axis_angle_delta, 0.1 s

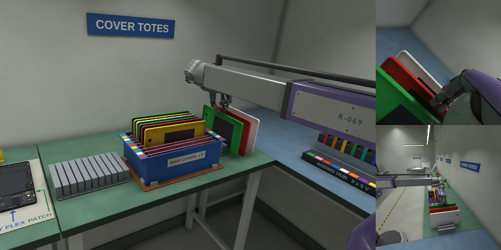R 824 -154 186, -13 -23 -96, -1 -97 23, 20, tips 15 30 122, 24 65 123, 6 65 123, -9 32 78, -18 32 70. Base. Camera 51 597 539, 74 -55 -38, -57 -82 9

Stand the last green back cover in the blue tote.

position: -0.3 0.0 -0.5; gripper: 1.9; thumb: 0.0 0.0 0.0; index: 0.0 0.0 -0.1; middle: 0.0 0.0 0.0; ring: 0.0 -0.1 -0.1; little: 0.0 0.0 0.1
base: 0.0 0.0 0.0
